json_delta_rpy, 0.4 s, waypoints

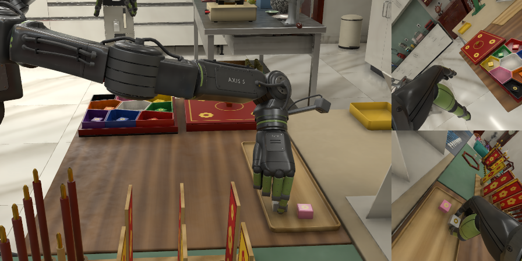R 450 -603 20, 0 0 -100, -55 -83 1, 14, tips 15 25 124, 15 64 126, 7 43 69, -10 41 61, -21 40 55. L 500 274 275, 1 0 -100, -82 57 0, 96, tips 15 12 123, 21 -106 124, 4 -106 125, -13 -107 122, -28 -104 102. Base. Camera -118 -1213 495, 49 79 -37, 85 -53 -1

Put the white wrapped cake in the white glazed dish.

{"right": {"position": {"x": 3.3, "y": 15.6, "z": 60.7}, "rotation": {"roll": 0.1, "pitch": 0.0, "yaw": 5.2}, "grip": 0.00, "thumb": {"thumb_x": 0.7, "thumb_y": 4.3, "thumb_z": -0.7}, "index": {"index_x": 0.3, "index_y": -3.9, "index_z": -0.9}, "middle": {"middle_x": -0.1, "middle_y": -0.1, "middle_z": -0.2}, "ring": {"ring_x": -0.1, "ring_y": 0.0, "ring_z": 0.0}, "little": {"little_x": 0.3, "little_y": 0.1, "little_z": -0.2}}, "left": {"position": {"x": -0.1, "y": -0.1, "z": 0.1}}, "base": {"forward": -0.1, "left": 0.2, "turn_left": 0.0}}
